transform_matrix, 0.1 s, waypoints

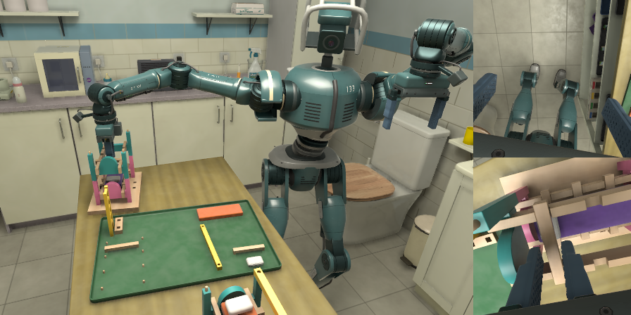R 172 -746 179, 0 0 -100, -100 -8 0, 20. L 477 62 406, 0 0 -100, 0 -100 0, 110. Base. Camera 1202 -458 691, -88 11 -45, 11 99 4
right matrix: 0.081 -0.997 -0.002 0.172 -0.997 -0.081 0.002 -0.746 -0.002 0.001 -1.000 0.179; gripper: 0.020
left matrix: 1.000 0.001 0.000 0.477 0.001 -1.000 0.000 0.062 0.000 0.000 -1.000 0.406; gripper: 0.110
base: 0.000 0.000 0.000

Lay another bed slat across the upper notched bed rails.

right matrix: 0.081 -0.997 -0.002 0.185 -0.997 -0.081 0.002 -0.742 -0.002 0.002 -1.000 0.228
left matrix: 1.000 0.000 0.000 0.477 0.000 -1.000 0.000 0.062 0.000 0.000 -1.000 0.406
